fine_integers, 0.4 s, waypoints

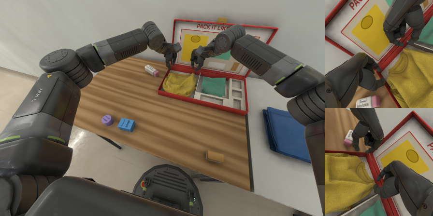R 680 -17 80, 6 5 -100, 78 62 8, 4, tips 15 32 123, 16 59 123, 6 44 72, -10 40 65, -21 39 58. L 683 112 79, 7 -3 -100, -93 37 -7, 12, tips 16 -27 124, 16 -65 125, 6 -43 74, -10 -40 65, -21 -39 59. Base. Camera 149 19 455, 53 16 -83, 24 -97 -4
67957,-1650,8038,13578,27954,1070,388,1548,3239,12254,1622,5889,12316,618,4365,7243,-997,4005,6458,-2099,3902,5821,68311,11216,7939,-17354,25696,-912,1154,1558,-2750,12375,1556,-6481,12480,613,-4326,7374,-976,-4017,6525,-2093,-3909,5906,0,0,0

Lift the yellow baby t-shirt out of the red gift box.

68141,-1494,7922,13584,27926,1101,1352,1548,2639,12454,1522,6689,12516,618,4365,7443,-997,4005,6658,-2099,3902,5921,68363,11029,7818,-17356,25681,-925,1358,1457,-2650,12475,1456,-6681,12580,613,-4326,7474,-976,-4017,6625,-2093,-3909,6006,1,0,0
